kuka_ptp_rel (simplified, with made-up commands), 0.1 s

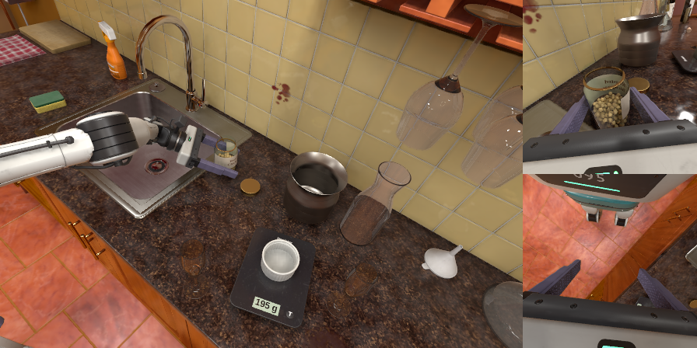R joints 132 4 -85 88 -48 97 -91, 300 54 304, 0 0 -100, 0 100 0, 128. L joints 94 34 128 76 142 83 -128, 499 687 32, 92 8 -37, 8 -100 1, 88. Torso joints 369. Camera 565 48 677, 3 69 -73, 99 9 12

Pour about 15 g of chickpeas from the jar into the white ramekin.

L: GRIP(84.0)
